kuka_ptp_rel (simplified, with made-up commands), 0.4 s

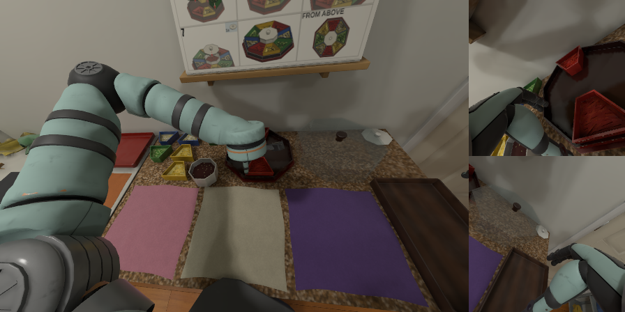R joints 68 92 -35 132 -134 94 -146, 480 -270 975, 0 0 -100, 100 0 0, 81, tips 13 -10 103, 18 89 104, 3 89 105. L joints 110 64 -95 128 -152 117 -86, 480 192 883, 0 0 -100, -72 -70 0, 76, tips 13 5 104, 18 -84 106, 3 -84 105. Torso joints 155. Base. Head 26 36. Camera 199 38 1264, 57 35 -74, 42 -90 -11

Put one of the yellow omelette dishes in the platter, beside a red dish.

L: PTP_REL {A1 0.25, A2 2.45, A3 -0.73, A4 1.46, A5 1.78, A6 7.46, A7 7.50}
L: GRIP(76.2)
